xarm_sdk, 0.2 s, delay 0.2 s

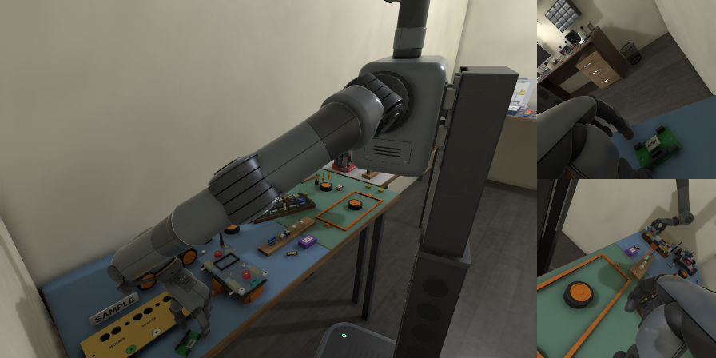R 267 -369 122, 0 1 -100, 12 99 1, 31, tips 17 14 109, 27 79 110, 6 44 75, -13 40 67. L 373 478 28, -1 -2 -100, 100 10 -1, 22, tips 25 -16 124, 26 -76 125, 6 -33 80, -12 -33 67. Base. Camera -37 802 632, 46 -78 -42, -87 -49 -4
right.set_servo_cartesian([267.0, -368.9, 122.1, 179.7, -0.3, 173.3])
right.set_gripper_position(278)
right.move_thumb(17.1, 13.7, 109.2)
right.move_index(26.9, 79.1, 110.1)
right.move_middle(5.6, 44.0, 74.8)
right.move_ring(-13.1, 40.2, 66.7)
left.set_servo_cartesian([372.8, 477.6, 27.5, -179.3, 1.0, 95.6])
left.set_gripper_position(193)
left.move_thumb(25.0, -16.2, 123.7)
left.move_index(26.2, -76.0, 124.9)
left.move_middle(5.6, -33.0, 80.3)
left.move_ring(-12.5, -33.3, 67.3)
base.move(0.0, 0.0, 0.0)

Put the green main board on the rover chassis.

right.set_servo_cartesian([267.2, -368.8, 122.0, 179.7, -0.3, 173.3])
right.move_thumb(17.0, 13.2, 109.2)
right.move_index(27.0, 79.3, 110.9)
right.move_middle(5.6, 44.0, 74.9)
right.move_ring(-13.2, 40.2, 66.7)
left.set_servo_cartesian([372.7, 480.2, 16.3, -179.4, 1.0, 95.6])
left.set_gripper_position(195)
left.move_thumb(25.1, -16.2, 123.7)
left.move_index(26.4, -76.2, 124.9)
left.move_middle(5.6, -34.2, 77.2)
left.move_ring(-12.1, -33.1, 66.9)
